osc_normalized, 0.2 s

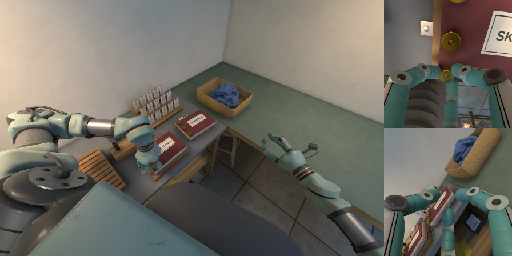R 587 -79 141, 64 77 -2, 6 -8 -99, 26, tips 0 -21 146, 18 10 146, -18 11 146. L 282 320 66, 0 0 -100, 94 33 0, 15, tips 0 14 144, 11 -13 145, -16 -2 145. Base. Head 28 48. Camera 95 37 646, 59 31 -75, 46 -89 0

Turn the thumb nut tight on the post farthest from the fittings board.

[0.000, 0.000, 0.000, 0.000, 0.000, 0.000, 0.63, 0.000, 0.000, 0.000, 0.000, 0.000, 0.000, 0.000, 0.000, 0.000, 0.000, 0.000, 0.000, 0.001, 0.000, -0.629, 1.00, 0.000, 0.004, 0.008, 0.005, 0.013, 0.003, 0.006, -0.011, -0.002, 0.000, 0.000, 0.000, 0.000, 0.000]
